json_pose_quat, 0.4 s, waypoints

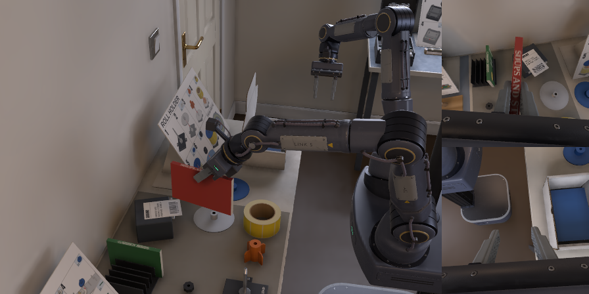R 289 -443 218, 1 53 -85, 100 -3 0, 50. L 605 220 322, 65 -15 -74, -29 -96 -5, 13. Base. Camera 373 1238 1141, 14 -81 -57, -98 -17 0
{"right": {"position": [0.289, -0.443, 0.218], "rotation": [0.193, -0.692, -0.667, -0.197], "gripper": 0.050}, "left": {"position": [0.605, 0.220, 0.322], "rotation": [0.027, 0.923, -0.144, 0.356], "gripper": 0.013}, "base": [0.000, 0.000, 0.000]}

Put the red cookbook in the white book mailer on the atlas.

{"right": {"position": [0.290, -0.443, 0.218]}, "left": {"position": [0.538, 0.081, 0.294], "rotation": [0.040, 0.901, -0.256, 0.347], "gripper": 0.000}}
